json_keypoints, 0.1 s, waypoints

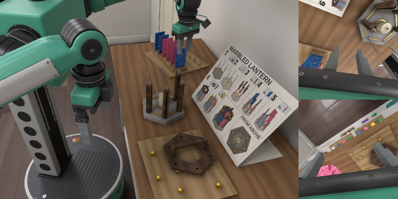R 400 -418 322, 0 0 -100, 0 100 0, 110. L 573 147 240, 0 0 -100, -71 -71 0, 36. Base. Camera 599 -825 740, -14 77 -63, 98 18 1
{"right": {"points": [400.3, -418.3, 442.2, 400.1, -482.9, 322.1, 400.1, -352.9, 322.4]}, "left": {"points": [572.7, 147.3, 359.8, 553.4, 127.1, 239.8, 592.6, 166.5, 239.7]}, "base": [0.0, 0.0, 0.000]}

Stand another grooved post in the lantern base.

{"right": {"points": [400.4, -417.7, 442.1, 400.3, -482.6, 322.1, 400.2, -352.6, 322.2]}, "left": {"points": [566.3, 228.7, 356.8, 546.5, 209.8, 236.7, 586.6, 248.3, 236.9]}, "base": [0.0, 0.0, 0.001]}
